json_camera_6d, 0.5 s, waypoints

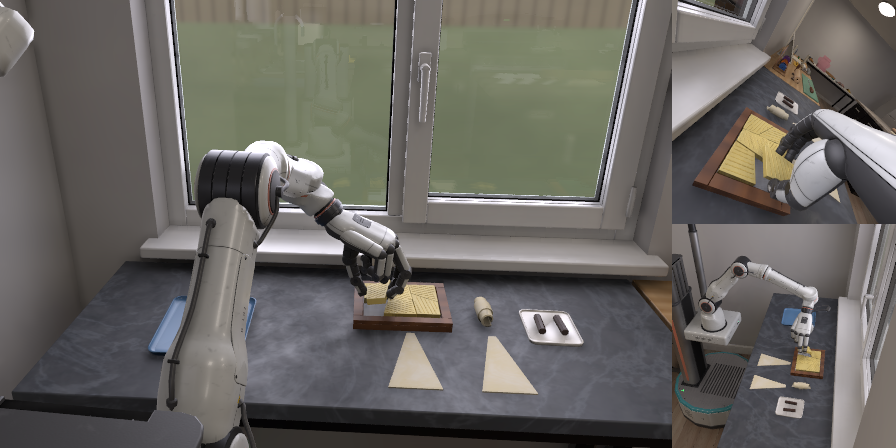R 89 138 1276, 11 92 37, 97 -3 -23, 42, tips 22 34 177, 33 97 178, 9 97 178, -14 59 82, -31 59 74. Base. Camera 696, 1 -92 -39
{"arm": {"position": [0.089, 0.138, 1.276], "rotation": [0.199, -0.385, 0.901, 0.973, -0.030, -0.227], "gripper": 0.042, "thumb": [0.022, 0.034, 0.177], "index": [0.033, 0.097, 0.178], "middle": [0.009, 0.097, 0.178], "ring": [-0.014, 0.059, 0.082], "little": [-0.031, 0.059, 0.074]}, "base": [0.000, 0.000, 0.000]}

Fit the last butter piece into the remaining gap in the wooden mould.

{"arm": {"position": [0.084, 0.146, 1.281], "rotation": [0.221, -0.373, 0.901, 0.970, -0.011, -0.242], "gripper": 0.027, "thumb": [0.021, 0.041, 0.176], "index": [0.033, 0.094, 0.177], "middle": [0.009, 0.094, 0.177], "ring": [-0.014, 0.060, 0.081], "little": [-0.030, 0.059, 0.074]}, "base": [0.000, 0.000, 0.000]}
